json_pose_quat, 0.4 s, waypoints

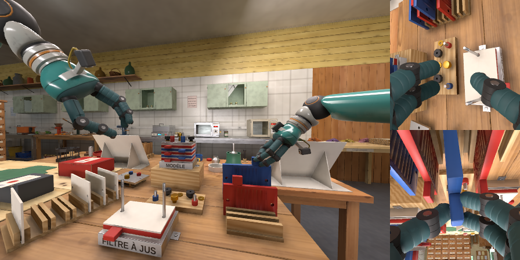R 636 -207 181, 14 68 -72, -98 18 -2, 5, tips 0 -10 142, 12 12 145, -12 12 145. L 494 182 295, 32 -59 -74, -81 22 -54, 30, tips 0 24 145, 12 -23 147, -12 -23 146. Base. Head 1 1. Camera 199 1 292, 100 1 -3, 1 -100 0
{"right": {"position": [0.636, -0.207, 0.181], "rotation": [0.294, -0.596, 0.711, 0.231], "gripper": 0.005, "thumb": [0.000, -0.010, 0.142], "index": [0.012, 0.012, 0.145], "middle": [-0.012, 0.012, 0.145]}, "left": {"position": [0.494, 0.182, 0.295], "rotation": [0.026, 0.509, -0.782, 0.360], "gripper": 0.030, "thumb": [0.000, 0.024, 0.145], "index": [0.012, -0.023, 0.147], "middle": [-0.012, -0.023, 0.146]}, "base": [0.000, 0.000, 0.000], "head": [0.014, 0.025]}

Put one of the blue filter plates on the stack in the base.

{"right": {"position": [0.607, -0.120, 0.247], "rotation": [0.376, -0.645, 0.664, 0.036], "gripper": 0.000, "thumb": [0.000, 0.017, 0.124], "index": [0.012, -0.012, 0.132], "middle": [-0.012, -0.013, 0.132]}}
